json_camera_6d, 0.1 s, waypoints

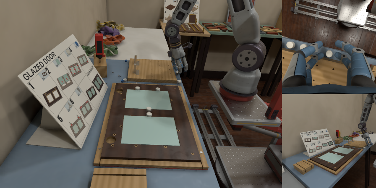R 233 -147 1210, 28 76 58, 25 53 -81, 31, tips 19 -24 147, 18 24 147, -18 24 146, -18 -23 146. Base. Camera 1356, 5 -85 -53
{"arm": {"position": [0.233, -0.147, 1.210], "rotation": [0.926, -0.376, 0.046, 0.254, 0.526, -0.812], "gripper": 0.031, "thumb": [0.019, -0.024, 0.147], "index": [0.018, 0.024, 0.147], "middle": [-0.018, 0.024, 0.146], "ring": [-0.018, -0.023, 0.146]}, "base": [0.000, 0.000, 0.000]}

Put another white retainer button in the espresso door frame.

{"arm": {"position": [0.232, -0.139, 1.215], "rotation": [0.926, -0.375, 0.047, 0.254, 0.527, -0.811], "gripper": 0.031, "thumb": [0.019, -0.024, 0.147], "index": [0.018, 0.024, 0.147], "middle": [-0.018, 0.024, 0.147], "ring": [-0.018, -0.023, 0.146]}, "base": [0.000, 0.000, 0.000]}
